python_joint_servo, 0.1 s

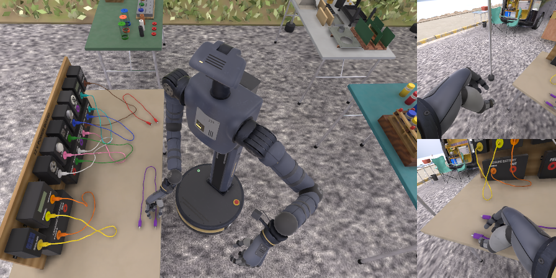R joints -1 9 -47 99 -41 -59 121, 471 -2 819, 50 50 -71, 71 -70 0, 14, tips 15 26 124, 15 67 126, 6 43 74, -10 40 66, -22 39 60. L joints -24 52 48 130 74 -77 42, 402 394 1115, 18 -49 -85, -94 -35 0, 14, tips 15 -26 125, 15 -67 125, 7 -43 74, -10 -40 66, -21 -39 60. Torso joints 783. Base. Camera 625 393 2057, -46 -34 -82, -66 75 6
right.servo_j([-0.009, 0.151, -0.815, 1.726, -0.718, -1.024, 2.108])
right.gripper.move(0.014)
right.move_thumb(0.015, 0.026, 0.124)
right.move_index(0.015, 0.067, 0.126)
right.move_middle(0.006, 0.043, 0.074)
right.move_ring(-0.010, 0.040, 0.066)
right.move_little(-0.022, 0.039, 0.060)
left.servo_j([-0.411, 0.908, 0.836, 2.262, 1.299, -1.350, 0.741])
left.gripper.move(0.014)
left.move_thumb(0.015, -0.026, 0.125)
left.move_index(0.015, -0.067, 0.125)
left.move_middle(0.007, -0.043, 0.074)
left.move_ring(-0.010, -0.040, 0.066)
left.move_little(-0.021, -0.039, 0.060)
torso.move(0.783)
base.move(0.000, 0.000, 0.000)

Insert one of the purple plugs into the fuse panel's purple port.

right.servo_j([0.015, 0.112, -0.814, 1.635, -0.746, -0.989, 2.142])
right.move_thumb(0.014, 0.026, 0.124)
right.move_middle(0.006, 0.043, 0.073)
right.move_ring(-0.010, 0.041, 0.065)
left.servo_j([-0.411, 0.908, 0.837, 2.264, 1.299, -1.350, 0.742])
left.gripper.move(0.013)
left.move_middle(0.006, -0.043, 0.075)
left.move_little(-0.021, -0.039, 0.059)
